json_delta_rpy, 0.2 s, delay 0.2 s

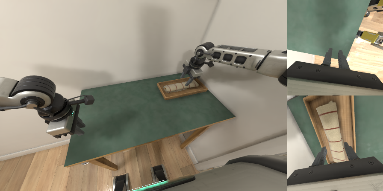R 537 -376 83, 20 1 -98, -98 -6 -21, 56. L 318 193 106, 0 0 -100, -100 -6 0, 20. Base. Head -12 48. Camera 117 -16 474, 65 -14 -74, -21 -98 0

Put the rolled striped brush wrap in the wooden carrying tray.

{"right": {"position": {"x": -1.3, "y": -0.9, "z": 17.1}}}
